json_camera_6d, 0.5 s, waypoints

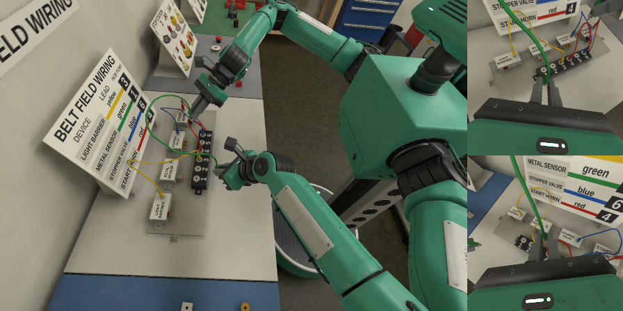R -132 -138 732, -64 71 30, -56 -69 46, 11. L -41 43 656, -62 7 78, 59 -61 53, 11. Base. Camera 1591, 7 -60 -79
{"right": {"position": [-0.132, -0.138, 0.732], "rotation": [-0.534, -0.124, -0.837, -0.559, -0.691, 0.459], "gripper": 0.011}, "left": {"position": [-0.041, 0.043, 0.656], "rotation": [-0.511, -0.787, -0.344, 0.590, -0.613, 0.525], "gripper": 0.011}, "base": [0.000, 0.000, 0.000]}

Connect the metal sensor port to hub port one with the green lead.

{"right": {"position": [-0.196, -0.045, 0.784], "rotation": [-0.536, -0.136, -0.833, -0.552, -0.690, 0.468], "gripper": 0.000}, "left": {"position": [-0.101, 0.055, 0.739], "rotation": [-0.500, -0.792, -0.350, 0.597, -0.608, 0.523], "gripper": 0.000}, "base": [0.000, 0.000, 0.000]}
